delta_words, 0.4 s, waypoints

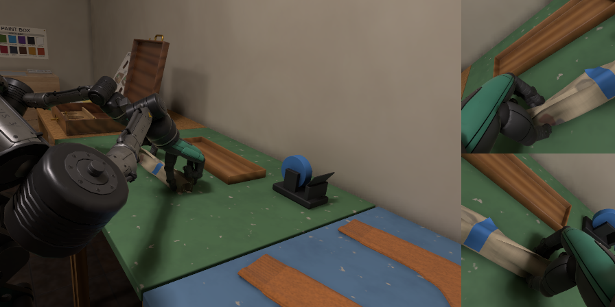R -93 325 731, -3 100 5, 77 -1 64, 18, tips 15 24 125, 24 57 126, 6 58 125, -10 40 66, -21 39 60. L -222 325 901, 6 100 -4, -78 2 -63, 23, tips 15 -19 125, 25 -54 126, 6 -59 125, -10 -40 66, -21 -39 60. Base. Camera 1120, 3 31 95, 100 -8 0

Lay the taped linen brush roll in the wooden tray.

R right 1 down 1 away 1 close 18t500510499i499490500m500492500r500500500l500500500 L down 3 away 1 tipaway 0 close 22t500494499i499507499m500508500r501500500l500500501 B501500500
